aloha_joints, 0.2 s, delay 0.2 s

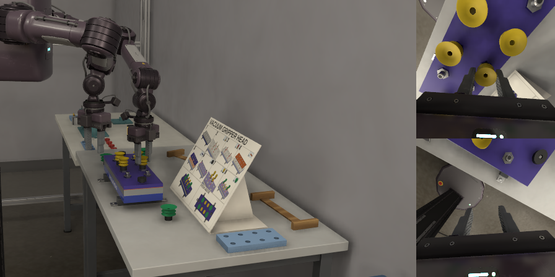R joints 87 36 -113 131 -72 -18 137, 287 -119 192, 0 0 -100, 71 -70 0, 47. L joints 79 5 -110 77 -68 -6 -65, 447 -18 125, 0 0 -100, 74 68 0, 37. Torso joints 931. Base. Camera 400 -1828 640, 15 96 -23, 99 -14 4
[1.387, 0.091, -1.916, 1.348, -1.179, -0.103, -1.131, 0.33, 1.524, 0.636, -1.970, 2.282, -1.263, -0.306, 2.387, 0.43, 0.931, 0.000, 0.000, 0.000]

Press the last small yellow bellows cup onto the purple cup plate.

[1.388, 0.091, -1.913, 1.349, -1.183, -0.100, -1.130, 0.47, 1.525, 0.636, -1.970, 2.288, -1.265, -0.309, 2.393, 0.43, 0.931, 0.000, 0.000, 0.000]
